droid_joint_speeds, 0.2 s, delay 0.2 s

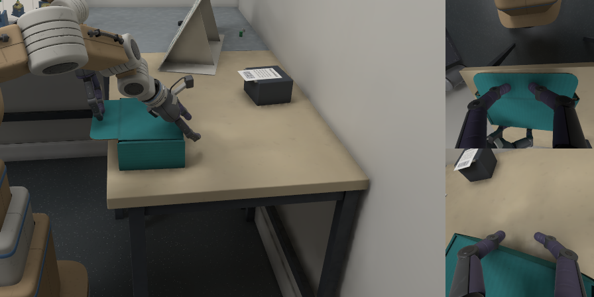R joints 114 7 -124 87 -31 -12 -105, 571 -15 58, 57 38 -73, 23 -92 -31, 50, tips 0 -34 146, 0 33 147. L joints 129 -2 -103 107 -62 15 111, 354 4 96, 21 -14 -97, 4 99 -13, 29, tips 0 23 146, 0 -23 146. Torso joints 374. Base. Camera 446 -1065 636, 16 84 -52, 99 -16 5

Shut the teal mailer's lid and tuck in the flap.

[0.00, 0.00, 0.00, -0.01, 0.00, 0.00, 0.00, 0.60, 0.000, 0.000, 0.000, 0.000, 0.000, 0.000, -0.28, -0.08, -0.18, -0.02, 0.08, -0.32, -0.02, 0.76, 0.000, 0.000, 0.000, 0.000, 0.000, 0.000, 0.000, 0.000, 0.000, 0.00]
